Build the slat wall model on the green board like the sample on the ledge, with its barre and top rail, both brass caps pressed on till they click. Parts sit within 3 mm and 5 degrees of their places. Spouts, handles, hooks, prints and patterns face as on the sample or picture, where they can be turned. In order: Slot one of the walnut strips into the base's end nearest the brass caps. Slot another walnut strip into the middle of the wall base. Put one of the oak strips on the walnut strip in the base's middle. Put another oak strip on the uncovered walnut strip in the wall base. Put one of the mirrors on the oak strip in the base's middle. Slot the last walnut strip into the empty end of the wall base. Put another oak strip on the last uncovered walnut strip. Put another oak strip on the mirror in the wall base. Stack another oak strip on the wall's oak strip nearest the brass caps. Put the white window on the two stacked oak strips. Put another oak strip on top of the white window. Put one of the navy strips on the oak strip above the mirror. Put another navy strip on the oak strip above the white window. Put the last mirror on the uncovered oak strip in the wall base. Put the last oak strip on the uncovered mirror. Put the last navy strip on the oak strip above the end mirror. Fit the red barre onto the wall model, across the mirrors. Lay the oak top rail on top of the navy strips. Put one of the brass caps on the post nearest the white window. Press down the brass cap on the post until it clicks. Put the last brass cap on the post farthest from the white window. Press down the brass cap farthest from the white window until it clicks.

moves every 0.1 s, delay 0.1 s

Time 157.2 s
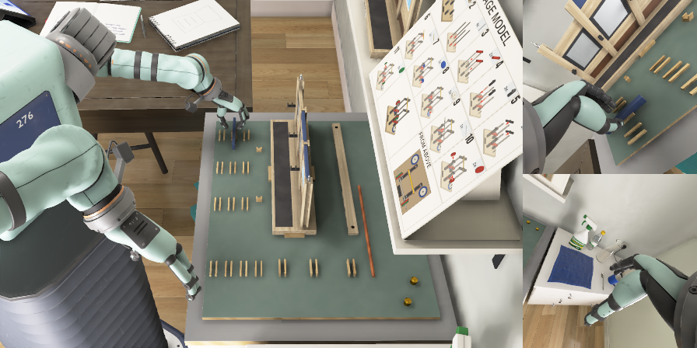C549 R465661348500600500585500447081t513490603i518589604m503590605e392607307 L479761521500600500400500500022t513478605i517443605m503443605e385700517

hold
L499499499t500497500i501503500m500503500
L500505499t500495500i501505500m500506500
L501512500t500495500i500505500
L500512500t500495500i500506500m500506500
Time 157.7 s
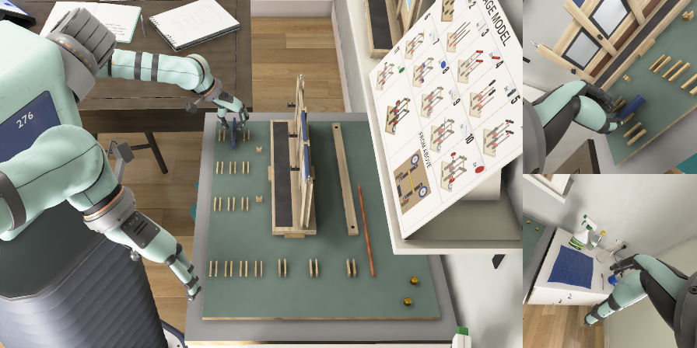C549 R465661348500600500585500447081t513490603i518589604m503590605e392607307 L479763521500600500400500500016t513475605i518446606m503447606e386701517

L499508499t500495500i500506500m500506500
L499503499t500496500i500506500m500506500
Lt500495500i500506500m500506500
Lt500499499i500502499m500502499
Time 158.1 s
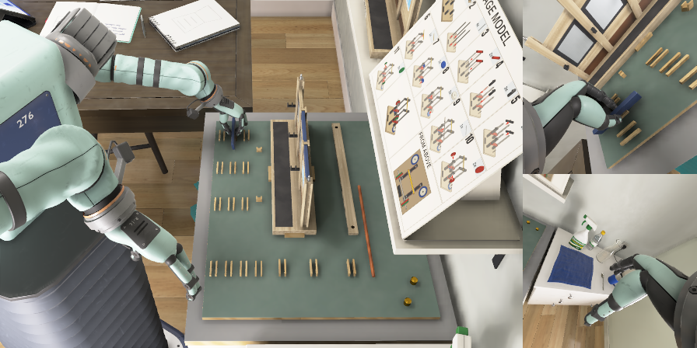C549 R465661348500600500585500447081t513490603i518589604m503590605e392607307 L479766521500600500400500500006t513471605i518452606m503452606e386702516

Lt500494498i499504498m501503498
L499499500t501488496i499507497m501504497
L499497500t501486495i499509496m501505497
L499490500e498499500
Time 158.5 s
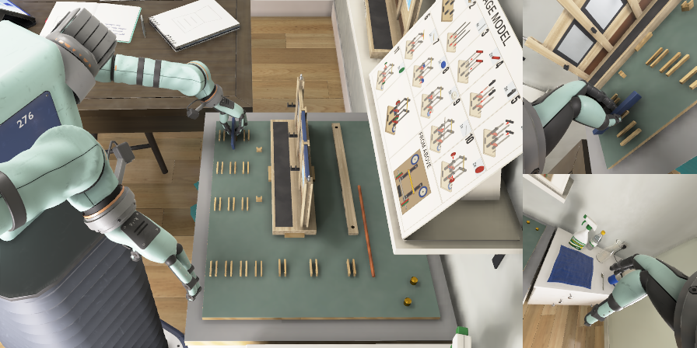C549 R465661348500600500585500447081t513490603i518589604m503590605e392607307 L479766521500600500400500500004t513469604i517453605m504453606e386702516

L501482499t501487495i500509496m500506497
L509473498
L519466497499500500500
L528462496498500500500
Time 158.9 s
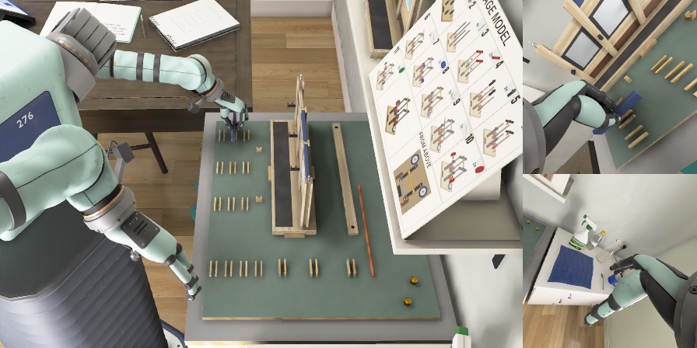C549 R465661348500600500585500447081t513490603i518589604m503590605e392607307 L482758521500600500400500500003t513469604i518454605m504453605e389699520

L533459495498500500500
L534458495498500500500
L535458495498500499500
L535458495498500499500e536486516
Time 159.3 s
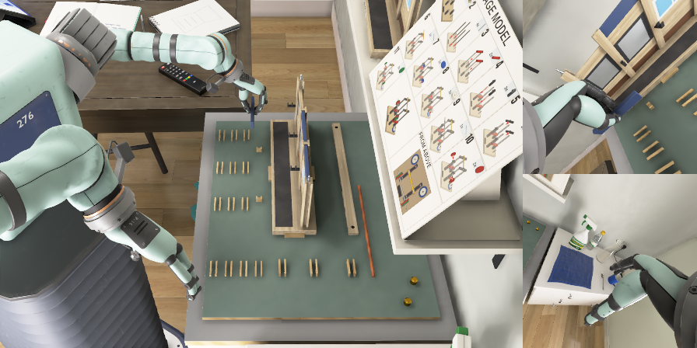C549 R465661348500600500585500447081t513490603i518589604m503590605e392607307 L497740519499600497400499500003t513469604i519454605m504453605e403694528

L534458495e538484514
L534458495498500500500e539482512
L535460495
L534469496499500499500
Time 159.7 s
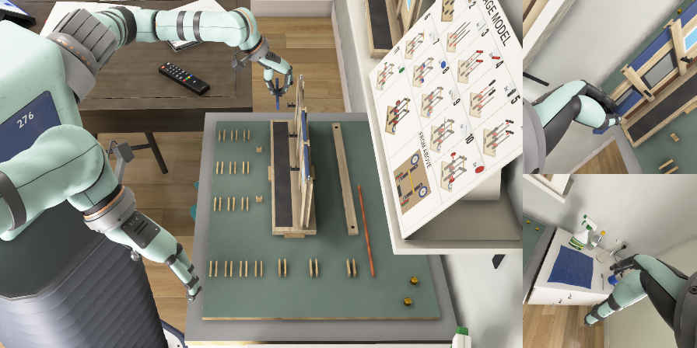C549 R465661348500600500585500447081t513490603i518589604m503590605e392607307 L513723517499600494400499500003t513469604i519454605m504453605e420686534

L530479497499500499500
L518489498
L506496499
L500498500
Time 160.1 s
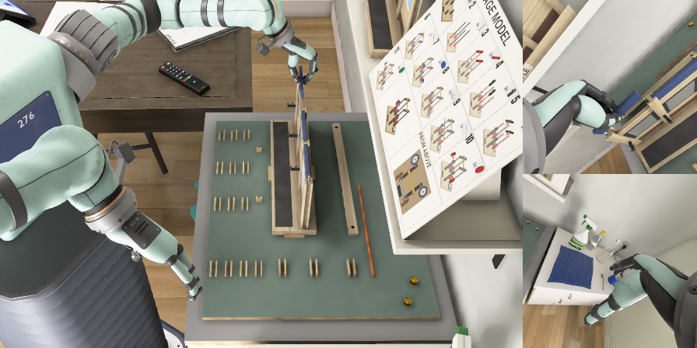C549 R465661348500600500585500447081t513490603i518589604m503590605e392607307 L524716515500600493400500500003t513469604i519454605m504453605e429682534

hold
hold
hold
L500502498500500502500
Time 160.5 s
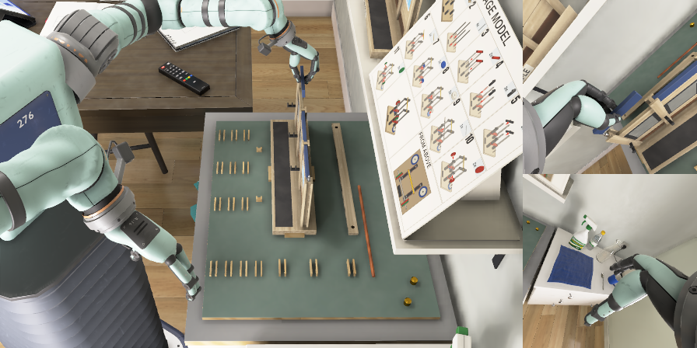C549 R465661348500600500585500447081t513490603i518589604m503590605e392607307 L524716516500600493400500500003t513469604i519454605m504453605e429682534

L500506496501500505500
L499507496501500505500
L499506497501500505500
L499506498
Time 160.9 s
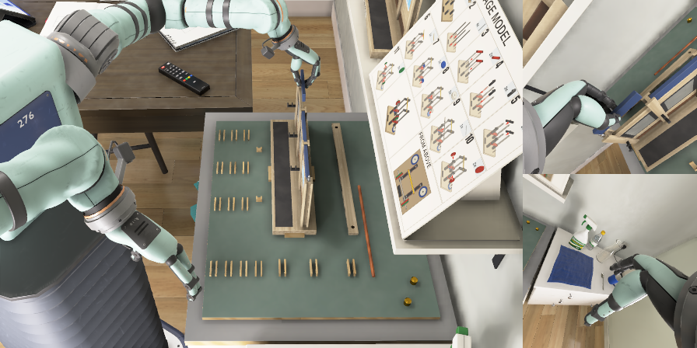C549 R465661348500600500585500447081t513490603i518589604m503590605e392607307 L524719514494600494400494500003t513469604i519454605m504453605e433681534

L498506500
L498505501
L499504502t502487495
L499504501501500500500
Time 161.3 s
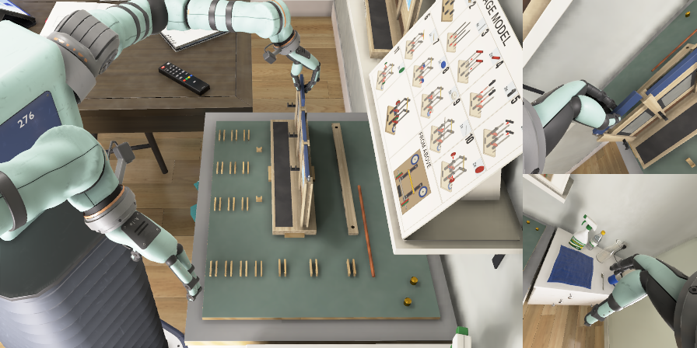C549 R465661348500600500585500447081t513490603i518589604m503590605e392607307 L524722514492600495400492500003t513469604i519454605m504453605e433682533

L498505499503500500500
L498506498505500500500
L499506498505500500500
L499504498
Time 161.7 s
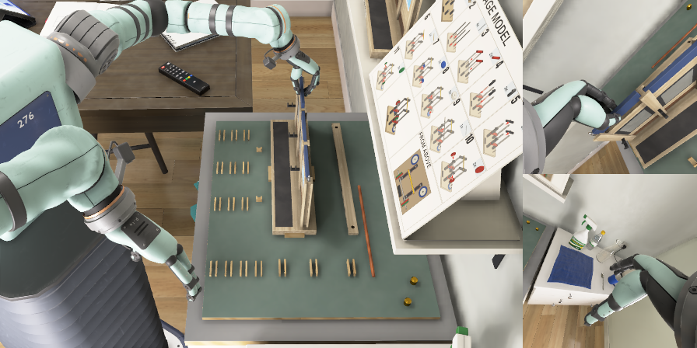C549 R465661348500600500585500447081t513490603i518589604m503590605e392607307 L524725514492600500400492499003t514469604i519454605m504453605e433683533

L498503499
L498502500
L499502500
hold
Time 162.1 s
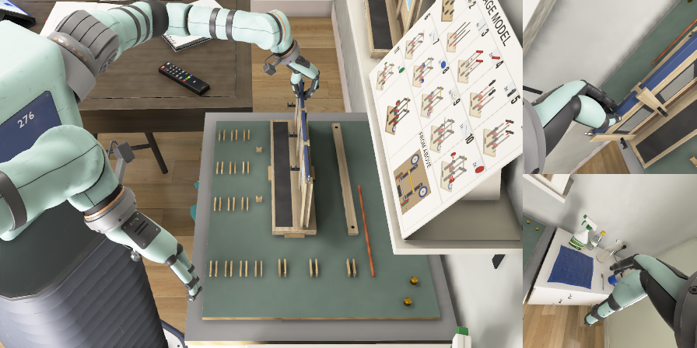C549 R465661348500600500585500447081t513490603i518589604m503590605e392607307 L524727514492600501400492499003t514469604i519454605m504453605e433684532

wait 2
Lt501493498i499504499m500503499
Lt500499500i500501500m500501500
Lt500501500i500499500m500499500
Lt500502500i500499500m500498500
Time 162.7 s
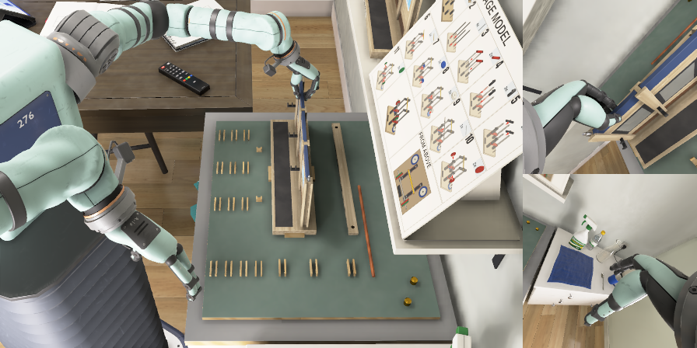C549 R465661348500600500585500447081t513490603i518589604m503590605e392607307 L524728514492600501400492499005t513470604i519453606m503453606e433684532

L498497500t500502500i500498500m500497500
L498494499t500502500i500497500m500497500
L499487499t500507500i500492500m500492500
L499480497t500505500
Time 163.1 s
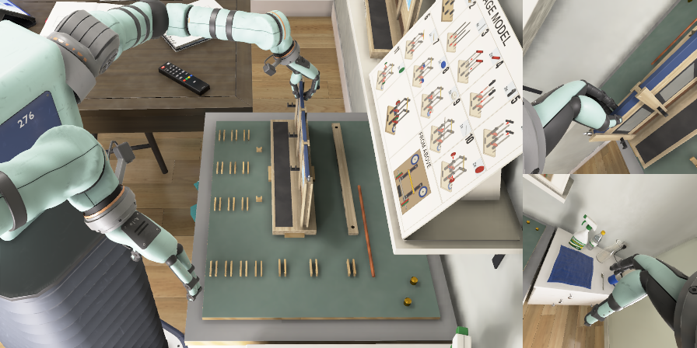C549 R465661348500600500585500447081t513490603i518589604m503590605e392607307 L524726514492600501400492499010t513473604i519450605m503450606e433683533

L498479485500500501500t500504500
L498482470500500503500i499498500
L499485459500500505500i499499500
L500486453500500506500e527485496
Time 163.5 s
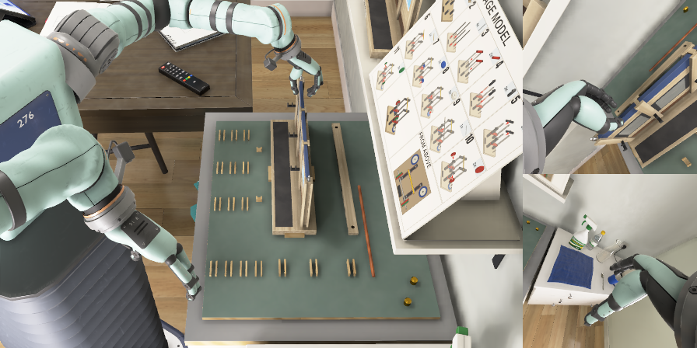C549 R465661348500600500585500447081t513490603i518589604m503590605e392607307 L524720507489599501401490499021t513477604i518444606m503443606e436678534

L500487450499500506500
L499488450499501506500
L498489450499501505500
L498489450499500505500
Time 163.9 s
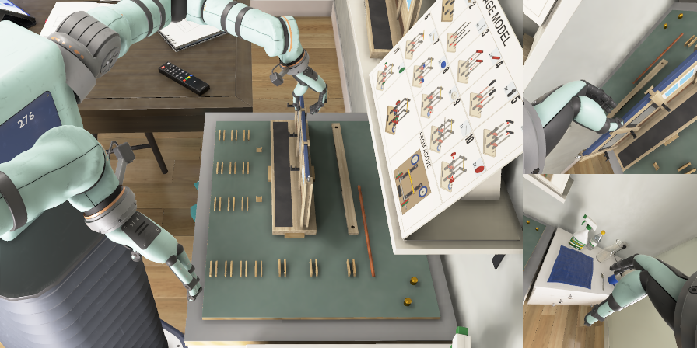C549 R465661348500600500585500447081t513490603i518589604m503590605e392607307 L524714483480598502402480500022t513477604i518444606m503443606e454668529

L499488451499500506500e536486480
L499488451498500506500e535495476
L499489450498500506500e534504472
L499489450499500505500e533509469
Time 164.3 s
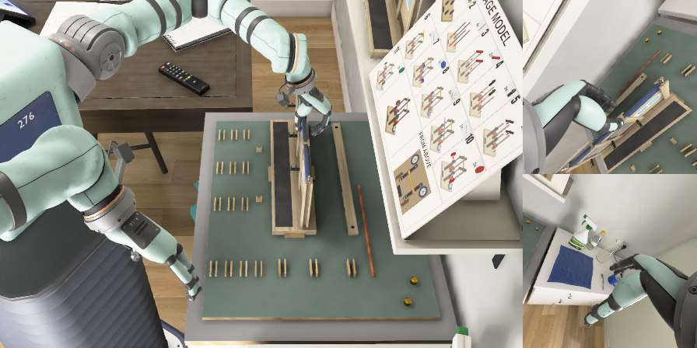C549 R465661348500600500585500447081t513490603i518589604m503590605e392607307 L523710462471596501404471499022t513477604i518444606m503443606e469664519

L499492454499501504500
L498496462499501503500
L498498477
L498500491
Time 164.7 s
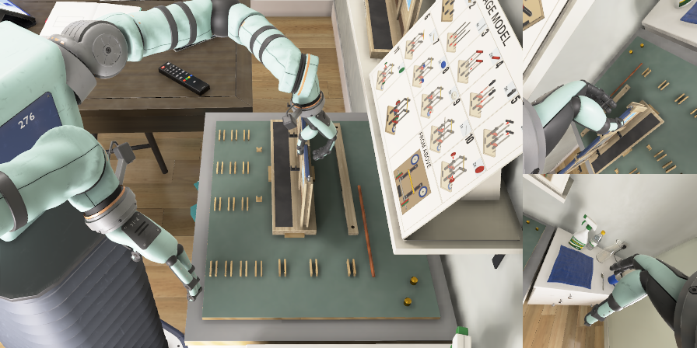C549 R465661348500600500585500447081t513490603i518589604m503590605e392607307 L523708444466594501406466500022t513477604i518444606m503443606e479667508

hold
hold
hold
hold
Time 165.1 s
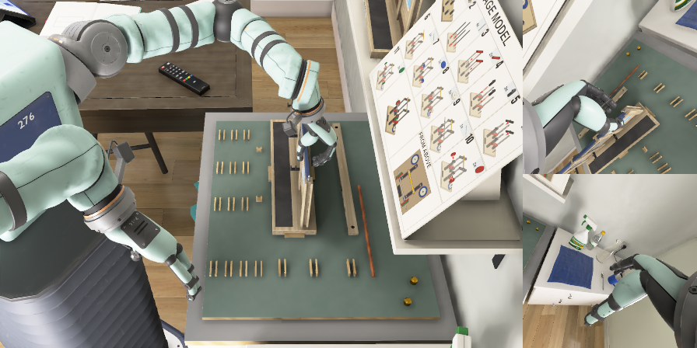C549 R465661348500600500585500447081t513490603i518589604m503590605e392607307 L523708443466594500406466500022t513477604i518444606m503443606e479668508

L499498499t499498500i500505500m500506500
Li500518493m501517491
Li500518493m501517491
Li499517492m500516490
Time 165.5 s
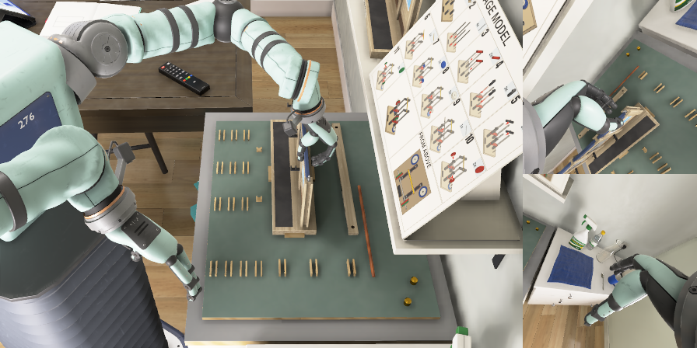C549 R465661348500600500585500447081t513490603i518589604m503590605e392607307 L523708443466594500406466500009t512476604i518454603m504454602e479668508

Li499513491m500514488
Li499509492m500513487
Li499506494m500510488
Li499504494m501506490
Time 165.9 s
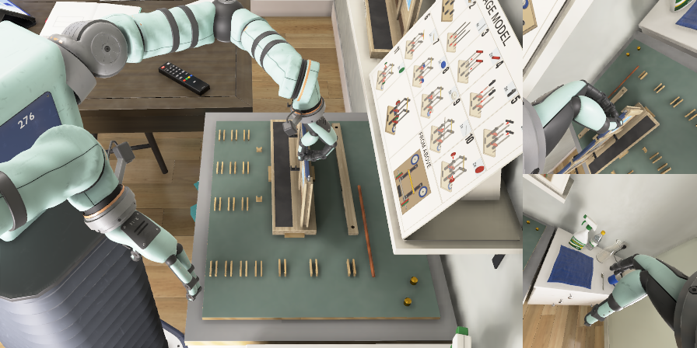C549 R465661348500600500585500447081t513490603i518589604m503590605e392607307 L523708443466594500406466500000t512476605i517469593m504471587e479668508

Li499504494m500503492
Li500503495m500502493
Li500503494m500501493
Li500502495m500500494
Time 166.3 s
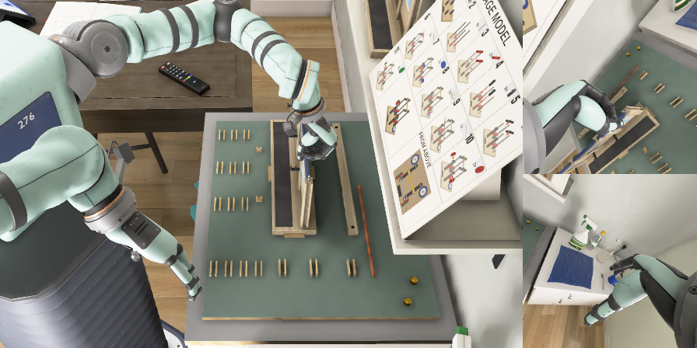C549 R465661348500600500585500447081t513490603i518589604m503590605e392607307 L523708443466594500406466500000t512477605i516472588m504475578e479668508

Li500501495m500499495
Lt500499500i500501494m500499494
Li500501494m500499494
Li500501494m500499494
